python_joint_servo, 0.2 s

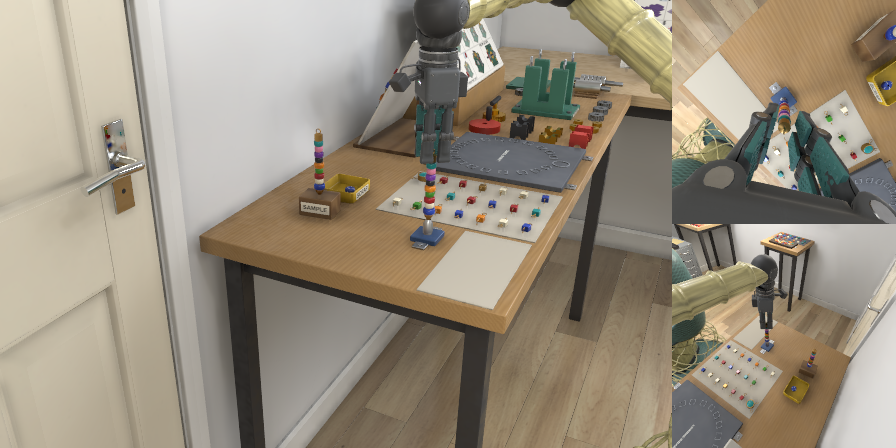R joints 134 46 63 111 120 86 45, 648 -185 175, 1 0 -100, 20 -98 0, 25. Torso joints 432. Base. Camera 740 942 569, 6 -90 -43, -100 -6 -1
arm.servo_j([2.341, 0.796, 1.103, 1.935, 2.087, 1.509, 0.791])
arm.gripper.move(0.025)
torso.move(0.432)
base.move(0.000, 0.000, 0.000)

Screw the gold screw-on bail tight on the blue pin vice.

arm.servo_j([2.285, 0.817, 1.174, 1.938, 2.057, 1.545, 0.367])
